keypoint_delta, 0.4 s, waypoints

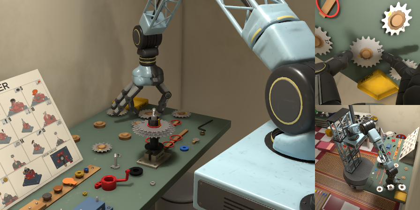R -35 588 1470, 0 100 1, -97 0 -24, 68, tips 0 -47 173, 30 125 157, 0 45 175, -30 124 157. Camera 618, 0 36 93, 100 0 0

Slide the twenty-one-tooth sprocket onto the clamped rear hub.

R500504500482500496518500505t500506492m500495495r500500501
